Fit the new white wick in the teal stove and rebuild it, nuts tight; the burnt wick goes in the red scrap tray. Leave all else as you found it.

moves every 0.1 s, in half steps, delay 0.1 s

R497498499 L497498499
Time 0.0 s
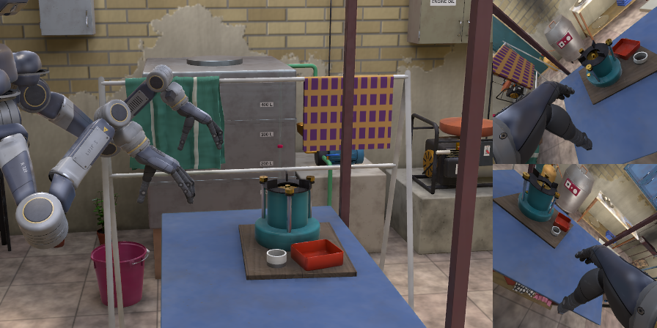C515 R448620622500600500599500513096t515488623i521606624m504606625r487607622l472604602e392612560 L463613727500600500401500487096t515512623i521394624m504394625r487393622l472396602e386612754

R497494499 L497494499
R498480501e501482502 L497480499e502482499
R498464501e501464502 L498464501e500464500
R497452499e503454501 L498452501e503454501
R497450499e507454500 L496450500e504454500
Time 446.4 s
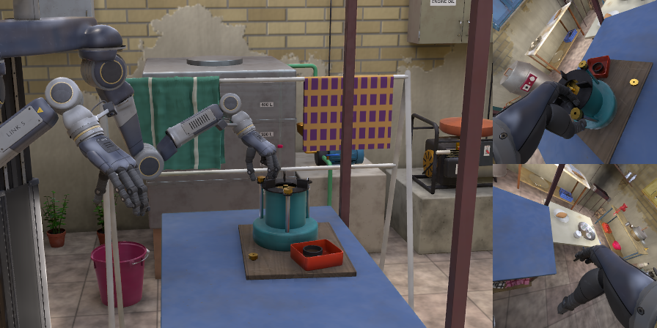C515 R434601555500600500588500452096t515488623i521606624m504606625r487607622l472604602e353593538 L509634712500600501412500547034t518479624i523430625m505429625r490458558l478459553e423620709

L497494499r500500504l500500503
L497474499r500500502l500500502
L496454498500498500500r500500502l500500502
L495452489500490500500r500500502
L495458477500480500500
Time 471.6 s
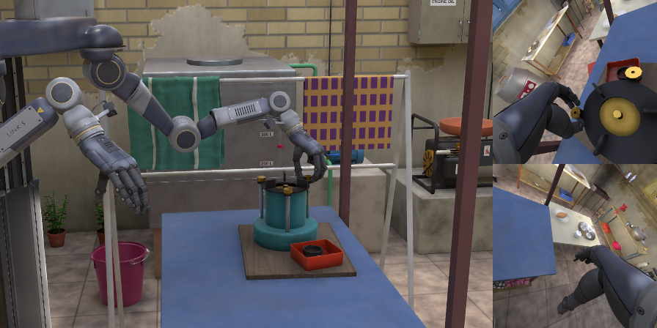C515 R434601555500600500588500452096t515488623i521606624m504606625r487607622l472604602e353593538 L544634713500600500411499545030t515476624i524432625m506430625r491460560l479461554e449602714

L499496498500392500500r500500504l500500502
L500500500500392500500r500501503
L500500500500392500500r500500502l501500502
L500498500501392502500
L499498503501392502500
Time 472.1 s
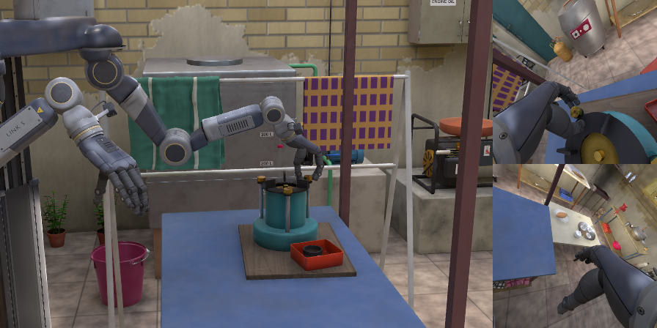C515 R434601555500600500588500452096t515488623i521606624m504606625r487607622l472604602e353593538 L544633713500600499414499448031t515477624i524431625m506430625r490460565l478461558e447608704

L499498503503398501500
L498498501503408501500
L497498499501420502500t500497500i500503500m500504500
L496496500500452500500t500496500i500504500m500505500
L496496500500484500500
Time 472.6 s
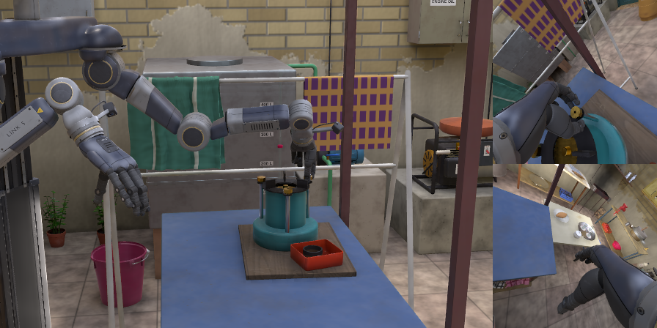C515 R434601555500600500588500452096t515488623i521606624m504606625r487607622l472604602e353593538 L545634713500600500488500401030t515476624i524431625m506431625r490460566l479461559e463592693

Lt500497500i500504500m500505500
L497498499500502500500t500497500i500504500m501500500
Lt500497500i500504500
L497498499500508500500t500497500i500499500
L497498499500538500500t500496500i500499500
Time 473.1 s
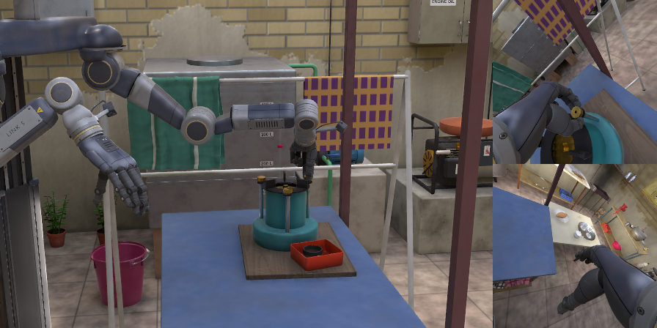C515 R434601555500600500588500452096t515488623i521606624m504606625r487607622l472604602e353593538 L544633713500600500495500400021t515471624i524436625m507434626r490460566l479461559e464589692

L497500499500570500500t500498499i499502499m499503499e450566534
L496500500500588500500t500496499i499504500m499505499r500500497l500500498
L496500500498598501500t500495498i499505499m499505498
L496500500498606501500t500494498r500500497l501500497
L496500500499608498500t500493498m500505498r500500497l501499497
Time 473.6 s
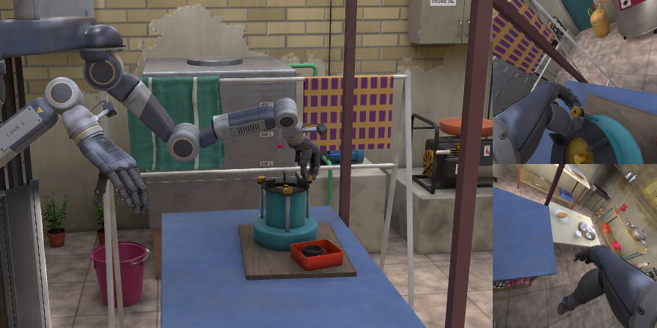C515 R434601555500600500588500452096t515488623i521606624m504606625r487607622l472604602e353593538 L544633713499600500435499424019t516470624i523437626m506435625r490460564l479461558e452604700

L496500500499608498500t500492498i500505499r500500497
L496498500500608500500t500491498r500500497l500500498e492494548
L496500500500608500500r500500497l500500498
L497500499498608501500m500506499l500500498
L498498501498604501500r500499497l500499498
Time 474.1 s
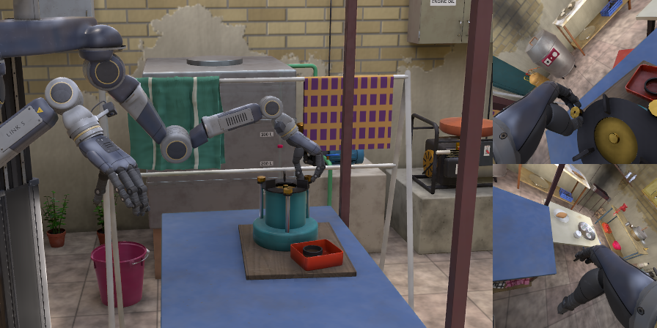C515 R434601555500600500588500452096t515488623i521606624m504606625r487607622l472604602e353593538 L544633713499600501401499516017t515469624i524438625m506435625r490460560l479460554e446606712

L498498501497598499500
L497498499499582498500t500494498i499502499m500503498r500500499
L497498499499546498500t500498500i500501500m500500499r500501501l500500501
Lt500501500i500499500m500498500l500501501
Lt500502500i500497500m500497500
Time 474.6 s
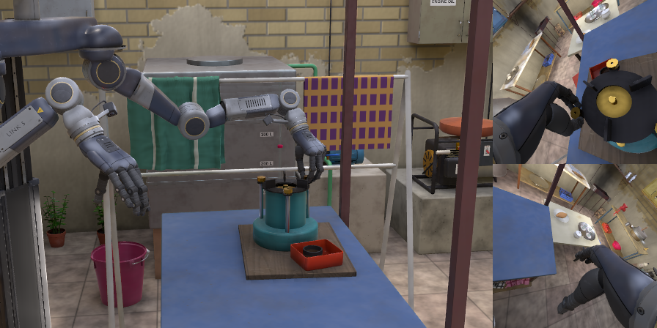C515 R434601555500600500588500452096t515488623i521606624m504606625r487607622l472604602e353593538 L544633713499600500441500580018t515471624i524438625m506436625r490460558l479459552e458591719

Lt500503500i500496500m500496501
Lt500504500i500493500m500496500r500500501l500500501
Lm500497500r500500502l501500503
L497498499500494500500r500499505l501500504
L497498499500464500500
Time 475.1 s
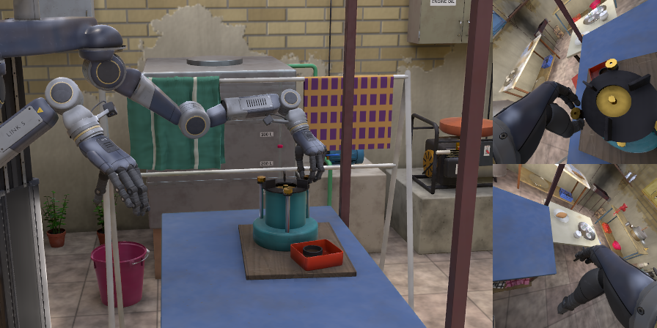C515 R434601555500600500588500452096t515488623i521606624m504606625r487607622l472604602e353593538 L544633713500600500441500581029t515475624i524432625m506431625r490460559l478460554e458590718

L497500499500432500500r500500504l500500504
L497498499502412499500l500500502
L497496499502400499500r500500502l500500502
L499498498500394500500
L501498497500392500500
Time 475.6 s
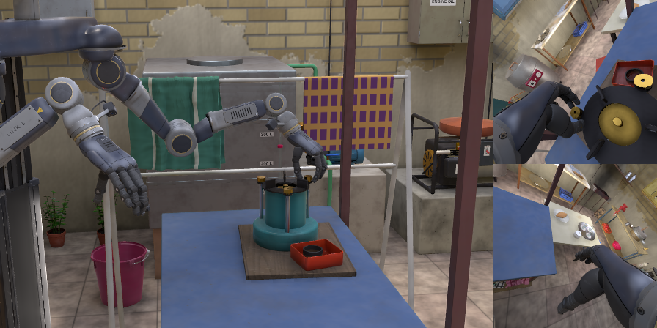C515 R434601555500600500588500452096t515488623i521606624m504606625r487607622l472604602e353593538 L544634713499600501404499529030t515476624i524430625m506430625r491460565l479461559e447605714

L501498497500392500500
L500498500500392500500
L498498501502392499500
L498498501503390501500e555456460
L498498501501396502500
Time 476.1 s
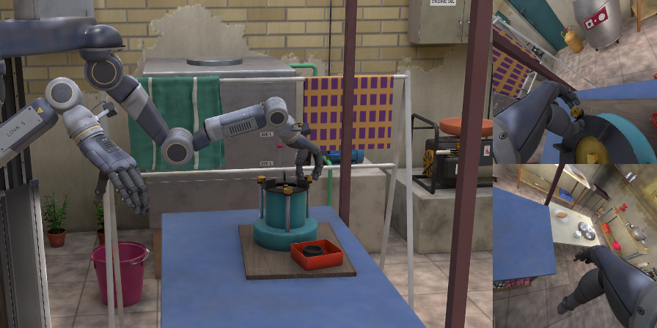C515 R434601555500600500588500452096t515488623i521606624m504606625r487607622l472604602e353593538 L544634713500600499425499434030t515476624i524430625m506430625r490459566l479461559e449606702

L499496503501408502500
L498498501500420500500t500498500i500502500m500502500
L497498499500448500500t500495500i500504500m500505500
Li500504500
Lt500496500i500505500m500505500
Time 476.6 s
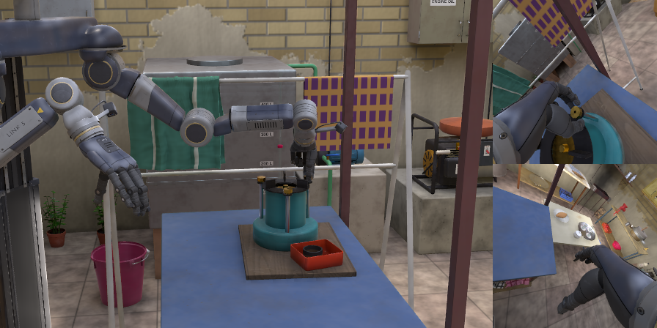C515 R434601555500600500588500452096t515488623i521606624m504606625r487607622l472604602e353593538 L545634713500600500494500400027t515474624i524432625m506432625r490459566l479461559e464590693

Lt500496500i500505500m500499500
L497498499500502500500t500496500i500505500m500499500
L497498499500504500500t499500500i500501500m500501500
L497498499500530500500t500496499i499502499m500504499l500500499
L497500499500564500500t501492497i499504498m500506498r500500497l500500497
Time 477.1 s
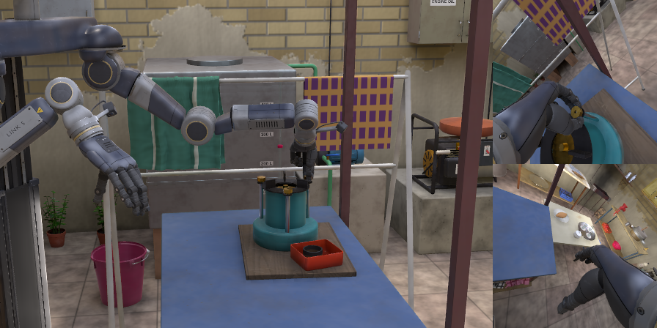C515 R434601555500600500588500452096t515488623i521606624m504606625r487607622l472604602e353593538 L545633713500600500494500400020t515470625i524437626m506434626r490459566l479461559e464590693

L496500500500586500500t501491497i499505498
L496498500499598498500t501491497m500505498
L496498500500604500500t500493498r499500497l501499498e443548545
L497498499500608500500t500492498l501499498
L497498499500608500500t500491498i499505499r500500497l501499498
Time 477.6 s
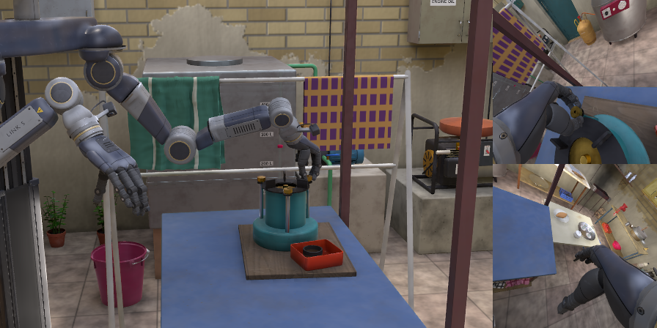C515 R434601555500600500588500452096t515488623i521606624m504606625r487607622l472604602e353593538 L544634713499600500424499435018t516469624i524437625m506435625r490459562l479460556e449606702

L497498499499608498500r500499497l500500498
L496498500499608498500l500500498
L496498500500608500500r500499497l500500498
L497498499500604500500
L497498499497598499500r500499498l500499498
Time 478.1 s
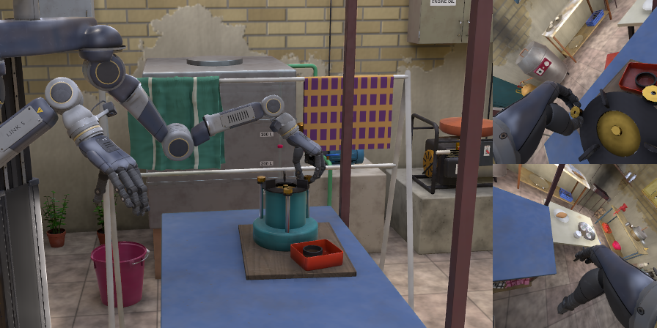C515 R434601555500600500588500452096t515488623i521606624m504606625r487607622l472604602e353593538 L544634713499600501405499531018t515469624i523438625m506436625r490459558l479459553e447604713

L497498499497588499500t501492498i500503499m500504499
L497498499499556498500t500497499i500501500m500501500r499500500l500500501
Lt500501500i500499500m500499500r500501501
Lt499502500i500498500m500497500
L496498498500494500500t500502500i500496500m500496500
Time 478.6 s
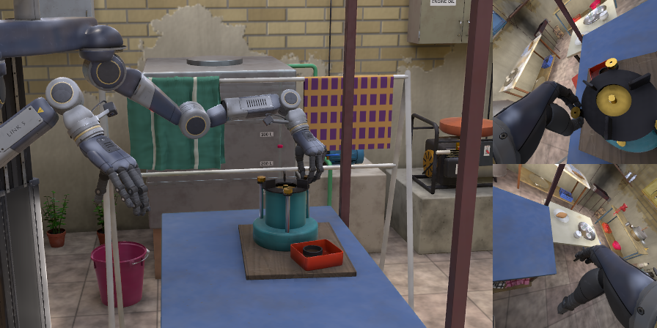C515 R434601555500600500588500452096t515488623i521606624m504606625r487607622l472604602e353593538 L544634713500600500441500581019t515471624i524438625m506436625r490458557l478459552e458590719

L497498499500466500500t500503500i500495500m500495500
L497500499500434500500t500503500m500498500
L497500499500414500500i500497500m500499500r500500501
L497498499500402500500r500500502l501501502
L498498497502394499500
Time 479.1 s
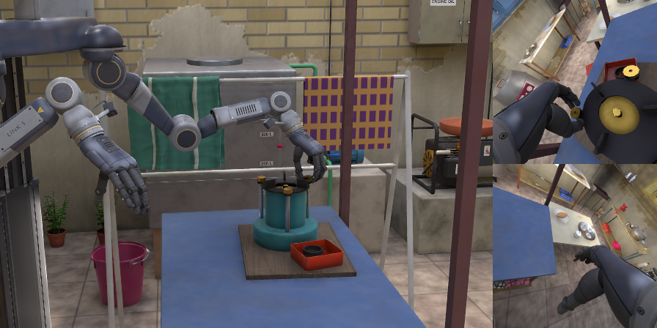C515 R434601555500600500588500452096t515488623i521606624m504606625r487607622l472604602e353593538 L544634713500600500413500549028t515475624i524432625m506431625r490459558l478459553e450602716

L501498497502392499500r500500502l501501502
L500498500500392500500r500500502l500500502e503508463
L500498500500392500500i500499500r500501503l500500502
L500498500501392502500t500501500m500499500r500501503
L499498503501390502500r500501503l500500502
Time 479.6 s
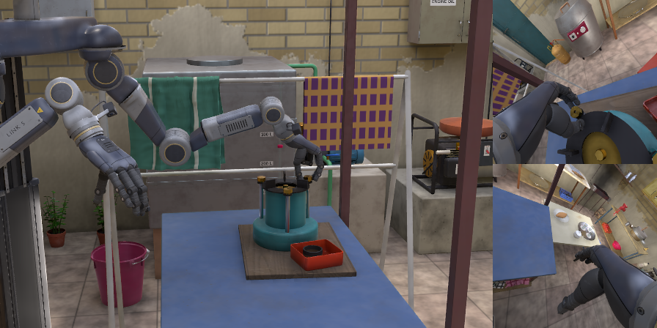C515 R434601555500600500588500452096t515488623i521606624m504606625r487607622l472604602e353593538 L544634713500600499412499452029t515476624i524431625m506431625r490459561l479460556e447608705

L499498503503396501500
L498498501503408501500r500500502l500500502
L497498499501418502500t500498500i500501500m500501500r500500502l501501502
L497498499500444500500t500495500i500504500m500504500
L496496500
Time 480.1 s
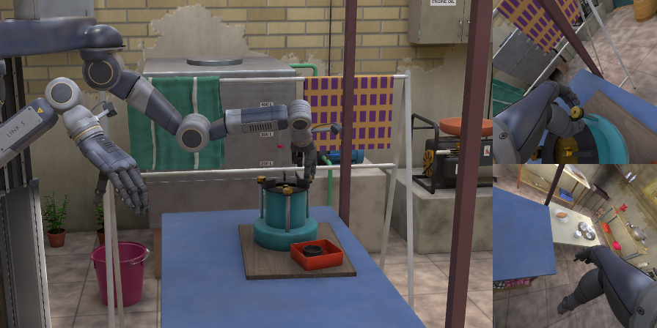C515 R434601555500600500588500452096t515488623i521606624m504606625r487607622l472604602e353593538 L545634713500600500485500401031t515476624i524430625m506430625r490460565l479461559e462593694

Lt500496500i500504500m500504500
Lt500496500i500504500m500504500
Lt500496500i500504500m500505500
L497498499500504500500t500501500i500505500m500500501
L497500499500528500500t500498499i500501499m500501499
